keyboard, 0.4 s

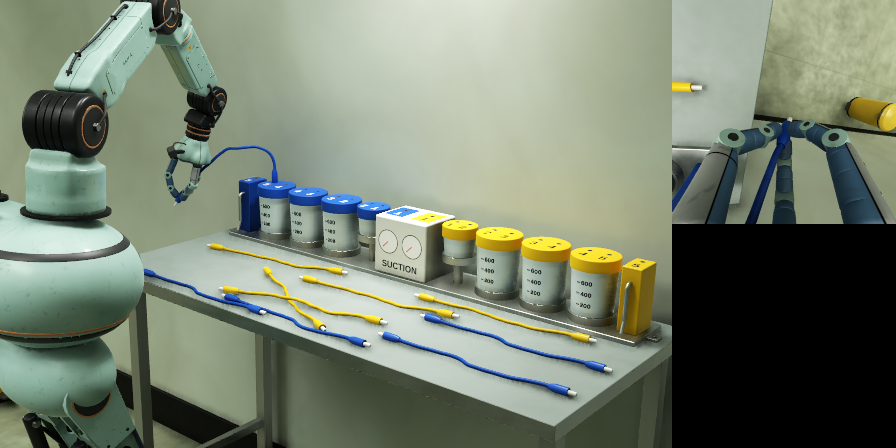R -384 563 2288, -28 96 -1, -52 -14 84, 9, tips 0 -11 146, 11 6 146, -11 7 146. Base. Camera 676, 0 27 96, 100 0 0

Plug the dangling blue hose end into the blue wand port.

> z25 thumb 0 2 -2 index -2 -1 -3 middle 2 -1 -4
